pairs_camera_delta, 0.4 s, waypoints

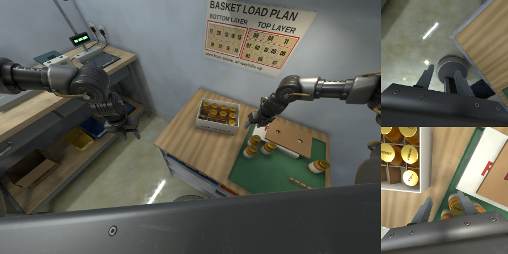R 351 -6 722, -3 44 90, 100 -5 5, 62. L -271 46 585, 1 57 82, 100 -7 4, 50. Base. Head -5 55. Camera 726, 0 -57 -82

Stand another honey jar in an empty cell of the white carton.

R: position x=+102 y=+90 z=-47 rotation rx=+6.4 ry=-7.9 rz=-10.5 | L: position x=+0 y=+0 z=+0 rotation rx=+0.0 ry=+0.0 rz=+0.0
